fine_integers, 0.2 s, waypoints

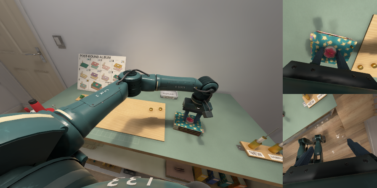R 303 -373 251, 0 0 -100, 0 -100 0, 110. L 512 -25 54, 0 1 -100, -16 99 1, 40. Base. Head 29 36. Camera 106 42 455, 71 39 -59, 49 -87 0
30349,-37252,25149,31416,-1,4,10971,51239,-2462,5355,2566,-31270,-89,4008,0,0,0,5074,6287

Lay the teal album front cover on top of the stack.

30363,-37246,25149,31417,-3,-2,7188,51243,-2458,5242,2418,-31255,-10,5281,31,-51,-7,4963,6287
